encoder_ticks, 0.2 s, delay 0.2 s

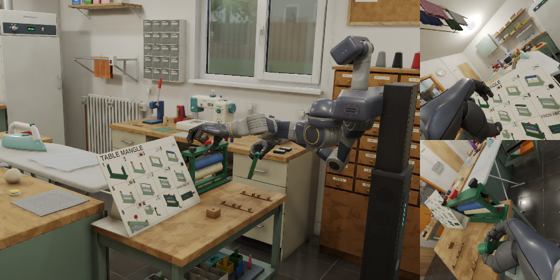R joints 45 41 -48 82 88 -82 36, 505 -102 139, -38 88 -29, 88 25 -39, 18, tips 14 31 124, 24 65 125, 6 63 124, -10 43 56, -22 42 51. L joints -21 83 78 127 -20 -90 -76, 463 418 280, 55 19 -81, -77 -27 -58, 54, tips 15 -12 124, 24 -81 125, 6 -81 125, -9 -40 66, -22 -39 59. Torso joints 553. Base. Camera -434 1604 644, 57 -79 -22, -81 -59 3
2565,2514,1506,2977,3046,1114,2453,18,14,31,124,24,65,125,6,63,124,-10,43,56,-22,42,51,1812,2996,2935,3489,1825,1020,1188,54,15,-12,124,24,-81,125,6,-81,125,-9,-40,66,-22,-39,59,553,0,0,2048

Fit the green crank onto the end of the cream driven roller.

2559,2548,1518,2960,3001,1132,2653,3,17,54,115,21,50,120,6,55,120,-10,42,56,-22,41,52,1812,2996,2935,3488,1825,1020,1188,54,15,-12,124,24,-81,125,6,-81,125,-9,-40,66,-21,-39,60,553,0,0,2048
